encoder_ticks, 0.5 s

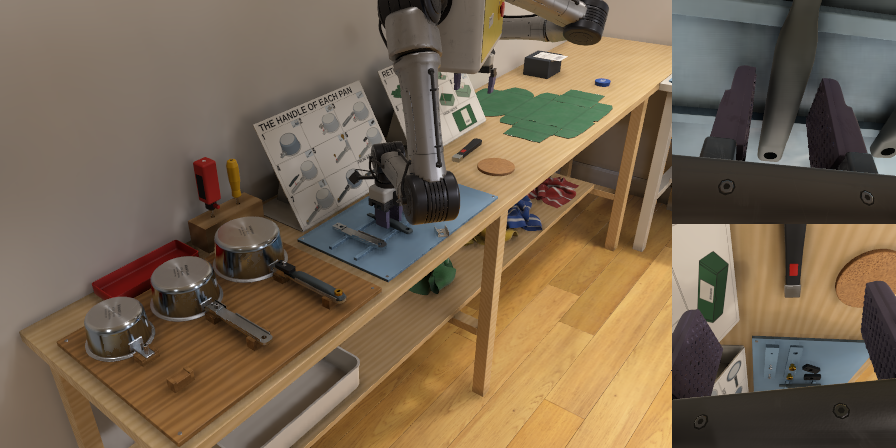R joints -67 18 46 133 57 -84 -105, 29 -464 182, 1 14 -99, -100 6 0, 94. L joints -19 28 -53 119 1 -86 34, 120 119 19, -1 0 -100, -40 -92 0, 36. Torso joints 591. Base. Camera -321 1497 865, 34 -79 -51, -93 -37 -4
1291,2254,2576,3563,2696,1092,858,94,1834,2372,1449,3405,2061,1070,2439,36,591,0,0,2048

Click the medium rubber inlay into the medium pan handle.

1291,2254,2576,3563,2696,1092,857,94,1834,2372,1449,3404,2061,1072,2439,15,591,0,0,2048
